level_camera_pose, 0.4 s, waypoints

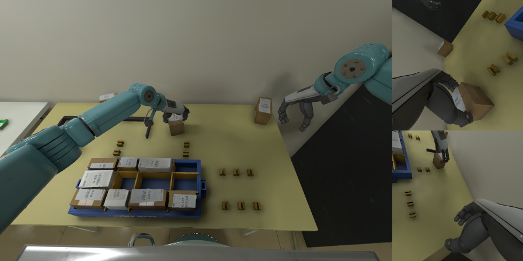R 317 395 339, 17 94 -30, -46 34 82, 46, tips 15 16 124, 21 77 126, 4 77 125. L -93 530 479, -11 96 25, -96 -4 -29, 62, tips 15 -7 125, 21 -84 125, 4 -85 126. Base. Head 1 52. Camera 612, 0 79 62, 100 0 0
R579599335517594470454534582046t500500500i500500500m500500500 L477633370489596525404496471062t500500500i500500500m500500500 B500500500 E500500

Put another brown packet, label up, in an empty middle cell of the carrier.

R579599335516594470455534582046 L476621368489596525404496472047t501485499i500510499m500506499 E499500
